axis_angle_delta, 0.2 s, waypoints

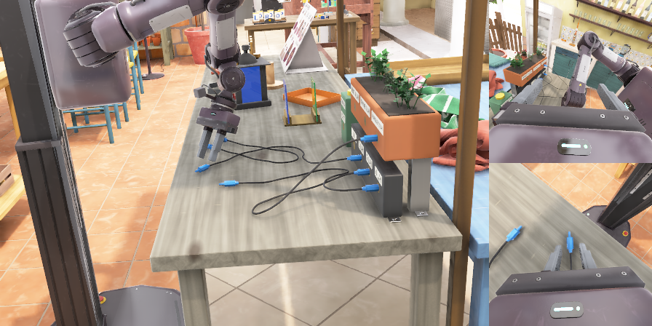R 308 -123 838, -44 -30 -84, -56 83 0, 34. L 449 80 1235, -6 -98 -19, -98 2 18, 110. Base. Camera 152 -1510 1342, 17 92 -36, 98 -21 -8

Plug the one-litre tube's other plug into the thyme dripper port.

right position: -0.6 -0.6 -1.3; rotation: -0.12 -0.98 -0.17 0.1
left position: 0.0 0.0 0.0; rotation: 0.95 0.32 -0.04 0.1
base: 0.0 0.0 0.0
